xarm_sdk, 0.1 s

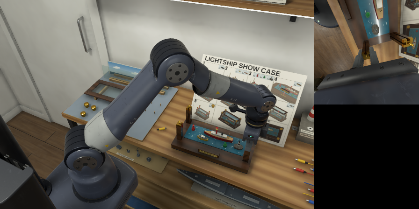R 422 -421 112, 0 0 -100, 100 2 0, 20. Base. Camera -265 -458 877, 65 39 -66, 47 -88 -6
arm.set_servo_cartesian([422.4, -421.0, 111.8, 179.9, 0.0, 91.2])
arm.set_gripper_position(151)
base.move(0.0, 0.0, 0.0)

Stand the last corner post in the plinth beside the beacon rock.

arm.set_servo_cartesian([422.7, -420.2, 102.1, 179.8, 0.1, 91.2])
arm.set_gripper_position(0)
